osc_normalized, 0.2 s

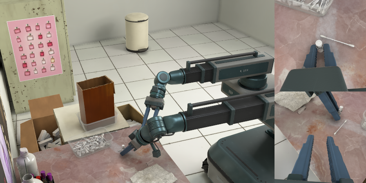R 687 -85 560, 58 58 -57, 71 -71 0, 26. L 817 -28 513, 35 -54 -77, -83 -55 1, 12. Camera 1178 987 1413, -33 -80 -50, -92 39 -2

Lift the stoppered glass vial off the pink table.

[0.004, -0.001, 0.092, 0.000, 0.000, 0.000, 0.36, 0.003, -0.001, 0.091, 0.000, 0.000, 0.000, 1.00]
